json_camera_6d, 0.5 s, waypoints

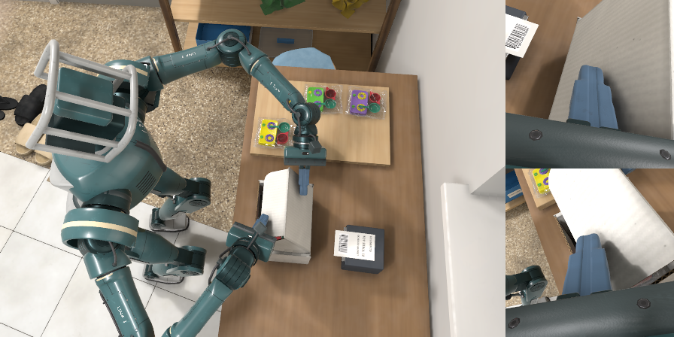R 28 134 1132, 34 -46 82, 92 35 -19, 0. L 139 60 1193, -1 98 19, -100 -2 4, 0. Base. Camera 1319, -3 -40 -92
{"right": {"position": [0.028, 0.134, 1.132], "rotation": [0.198, -0.818, -0.541, 0.919, 0.347, -0.188], "gripper": 0.000}, "left": {"position": [0.139, 0.060, 1.193], "rotation": [-0.043, 0.187, -0.981, -0.999, -0.021, 0.040], "gripper": 0.000}, "base": [0.000, 0.000, 0.000]}

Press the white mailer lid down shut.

{"right": {"position": [0.023, 0.140, 1.161], "rotation": [0.198, -0.818, -0.541, 0.919, 0.347, -0.189], "gripper": 0.000}, "left": {"position": [0.124, 0.063, 1.202], "rotation": [-0.042, 0.189, -0.981, -0.999, -0.025, 0.038], "gripper": 0.000}, "base": [0.000, 0.000, 0.000]}
